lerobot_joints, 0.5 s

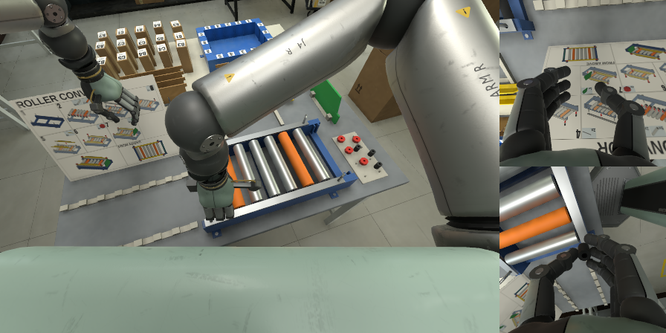R joints 107 -4 -100 121 -71 10 32, 290 74 183, -3 0 -100, -100 -6 3, 15, tips 0 -15 144, 23 11 146, 0 18 147, -23 12 146. L joints 121 48 -133 87 -72 21 45, 568 402 214, 0 0 -100, -18 98 0, 38, tips 0 29 145, 23 -27 147, 0 -27 147, -23 -27 146. Torso joints 749. Base. Head 0 60. Camera 122 3 678, 50 0 -87, 0 -100 0
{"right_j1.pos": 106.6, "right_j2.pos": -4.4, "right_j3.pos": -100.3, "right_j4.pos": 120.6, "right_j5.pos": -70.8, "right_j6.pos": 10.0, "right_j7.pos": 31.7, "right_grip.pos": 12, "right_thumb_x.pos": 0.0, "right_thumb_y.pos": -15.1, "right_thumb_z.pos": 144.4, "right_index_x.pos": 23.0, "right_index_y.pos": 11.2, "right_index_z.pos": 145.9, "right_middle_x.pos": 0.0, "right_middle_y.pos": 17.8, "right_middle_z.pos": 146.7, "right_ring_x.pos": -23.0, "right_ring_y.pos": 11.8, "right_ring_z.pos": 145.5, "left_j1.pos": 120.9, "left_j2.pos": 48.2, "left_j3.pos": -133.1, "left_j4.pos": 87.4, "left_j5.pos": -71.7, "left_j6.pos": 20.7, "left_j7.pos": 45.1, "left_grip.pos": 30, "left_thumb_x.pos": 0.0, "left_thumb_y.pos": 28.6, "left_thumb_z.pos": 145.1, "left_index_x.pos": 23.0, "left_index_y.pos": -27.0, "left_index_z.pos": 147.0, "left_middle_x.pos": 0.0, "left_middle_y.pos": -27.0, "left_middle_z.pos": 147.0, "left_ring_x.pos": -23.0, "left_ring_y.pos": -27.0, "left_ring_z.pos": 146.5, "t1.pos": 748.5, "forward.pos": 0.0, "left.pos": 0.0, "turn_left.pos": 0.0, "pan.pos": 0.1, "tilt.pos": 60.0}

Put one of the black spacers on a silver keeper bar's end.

{"right_j1.pos": 104.3, "right_j2.pos": -12.5, "right_j3.pos": -101.2, "right_j4.pos": 113.5, "right_j5.pos": -70.2, "right_j6.pos": 8.7, "right_j7.pos": 32.6, "right_grip.pos": 0, "right_thumb_x.pos": 0.0, "right_thumb_y.pos": -11.5, "right_thumb_z.pos": 143.3, "right_index_x.pos": 23.0, "right_index_y.pos": 11.9, "right_index_z.pos": 145.8, "right_middle_x.pos": 0.0, "right_middle_y.pos": 10.3, "right_middle_z.pos": 144.1, "right_ring_x.pos": -23.0, "right_ring_y.pos": 12.0, "right_ring_z.pos": 145.6, "left_j1.pos": 120.9, "left_j2.pos": 48.1, "left_j3.pos": -133.1, "left_j4.pos": 87.4, "left_j5.pos": -71.7, "left_j6.pos": 20.7, "left_j7.pos": 45.2, "left_grip.pos": 31, "left_thumb_x.pos": 0.0, "left_thumb_y.pos": 28.3, "left_thumb_z.pos": 145.0, "left_index_x.pos": 23.0, "left_index_y.pos": -27.3, "left_index_z.pos": 146.9, "left_middle_x.pos": 0.0, "left_middle_y.pos": -27.3, "left_middle_z.pos": 146.9, "left_ring_x.pos": -23.0, "left_ring_y.pos": -26.9, "left_ring_z.pos": 146.4, "t1.pos": 748.6, "forward.pos": 0.0, "left.pos": -0.1, "turn_left.pos": 0.0, "pan.pos": 0.1, "tilt.pos": 60.0}
